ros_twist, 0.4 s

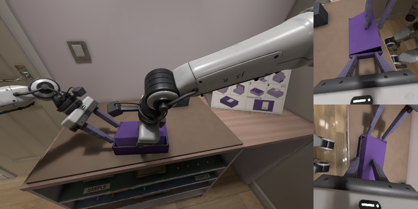R 406 71 108, 29 28 -91, 94 7 32, 49. L 445 195 79, 5 -60 -80, -100 -8 0, 70. Base. Camera 156 2 437, 81 2 -59, 3 -100 0

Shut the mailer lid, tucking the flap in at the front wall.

right_twist: {linear: {x: -0.008, y: 0.002, z: -0.029}, angular: {x: -0.04, y: 0.71, z: 0.01}}
right_gripper: {position: 0.049}
left_twist: {linear: {x: 0.000, y: 0.000, z: 0.000}, angular: {x: 0.00, y: 0.00, z: 0.00}}
left_gripper: {position: 0.070}
cmd_vel: {linear: {x: 0.000, y: 0.000}, angular: {z: 0.000}}
